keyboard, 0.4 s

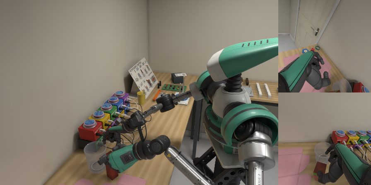R -178 707 857, -37 87 -33, -68 -2 73, 42, tips 15 8 118, 15 86 119, 7 43 74, -10 40 66, -21 39 59. L -133 542 623, -50 47 73, 75 -18 63, 15, tips 17 -26 106, 17 -68 107, 6 -44 74, -10 -40 66, -21 -39 60. Base. Camera 895, -2 43 90, 100 4 0

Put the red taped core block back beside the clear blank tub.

R> d2 f9 s6 q1 L> x1
